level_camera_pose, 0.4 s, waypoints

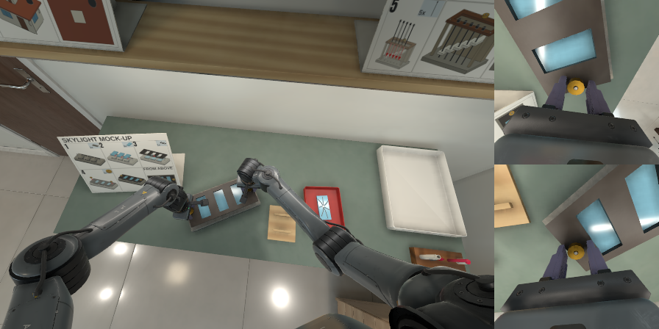R 8 897 274, 0 100 0, -100 0 6, 39. L -242 899 172, 0 100 0, -11 0 -99, 39. Base. Camera 975, 0 92 40, 100 0 0
R502724318500600500400500506039 L439725293500600500489500401039 B500500500

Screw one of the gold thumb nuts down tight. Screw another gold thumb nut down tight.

R502724319500600500418500442039 L440724293500600500558500418039
